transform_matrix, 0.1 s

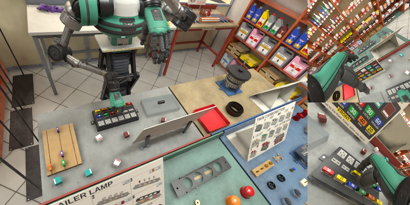R 358 -135 56, 1 -4 -100, 100 2 1, 9, tips 14 32 124, 19 56 125, 6 56 125, -10 43 56, -22 42 51. L 490 -84 554, 0 0 -100, -100 0 0, 96, tips 15 12 123, 21 -106 124, 4 -106 125, -13 -107 122, -28 -104 102. Base. Camera 940 -365 871, -52 43 -74, 45 87 19
right matrix: -0.017 1.000 0.014 0.358 0.999 0.018 -0.040 -0.135 -0.040 0.014 -0.999 0.056; gripper: 0.009; thumb: 0.014 0.032 0.124; index: 0.019 0.056 0.125; middle: 0.006 0.056 0.125; ring: -0.010 0.043 0.056; little: -0.022 0.042 0.051
left matrix: 0.000 -1.000 -0.002 0.490 -1.000 0.000 -0.001 -0.084 0.001 0.002 -1.000 0.554; gripper: 0.096; thumb: 0.015 0.012 0.123; index: 0.021 -0.106 0.124; middle: 0.004 -0.106 0.125; ring: -0.013 -0.107 0.122; little: -0.028 -0.104 0.102
base: 0.000 0.000 0.000

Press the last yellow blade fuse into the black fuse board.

right matrix: -0.018 1.000 -0.002 0.356 1.000 0.018 -0.003 -0.135 -0.003 -0.002 -1.000 0.085; gripper: 0.025; thumb: 0.014 0.025 0.124; index: 0.020 0.067 0.125; middle: 0.006 0.067 0.125; ring: -0.010 0.042 0.060; little: -0.022 0.041 0.053
left matrix: 0.000 -1.000 -0.001 0.490 -1.000 0.000 -0.001 -0.085 0.001 0.001 -1.000 0.555
